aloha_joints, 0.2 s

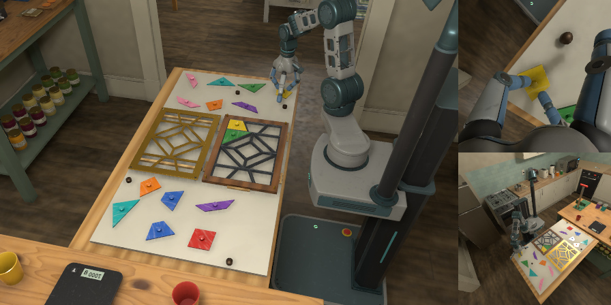R joints 73 -25 14 120 0 46 -46, 329 -404 898, 0 0 -100, 100 -4 0, 26, tips 0 -22 157, 124 0 138, 0 22 157, -124 0 138. Torso joints 574. Base. Camera 242 1056 1894, 16 -70 -70, -98 -22 0
[1.268, -0.428, 0.242, 2.090, 0.001, 0.811, -0.801, 0.16, 0.000, -0.022, 0.157, 0.124, 0.000, 0.138, 0.000, 0.022, 0.157, -0.124, 0.000, 0.138, 0.574, 0.000, 0.000, 0.000]

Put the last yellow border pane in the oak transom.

[1.268, -0.426, 0.271, 2.103, 0.001, 0.768, -0.802, 0.16, 0.000, -0.023, 0.157, 0.124, 0.000, 0.138, 0.000, 0.023, 0.158, -0.124, 0.000, 0.138, 0.574, 0.000, 0.000, 0.000]
